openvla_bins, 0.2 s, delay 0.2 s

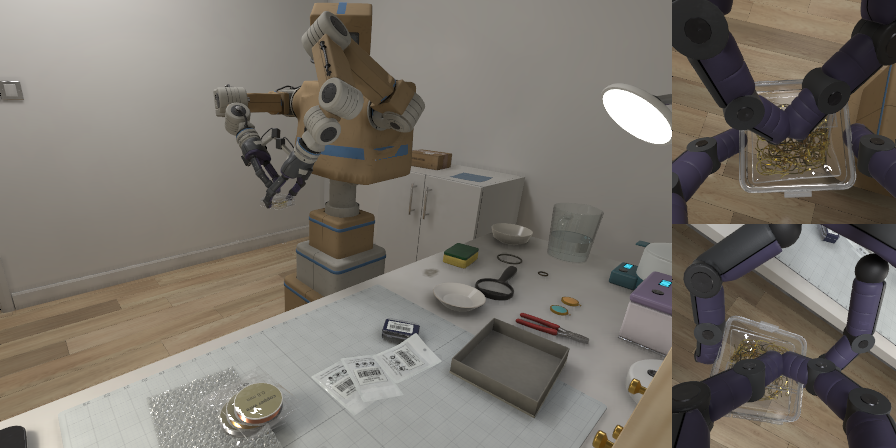R -155 -92 970, 48 82 -30, -40 -10 -91, 0, tips 0 -7 144, 0 3 145. L -148 -60 973, -50 67 55, 54 -25 80, 61, tips 0 46 146, 0 -32 147. Camera 428, 3 -95 -32

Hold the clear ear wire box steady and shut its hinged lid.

109 114 136 128 128 128 0 128 119 132 128 140 135 128 128 128 128 128 128 95 128 128 128 128 128 128
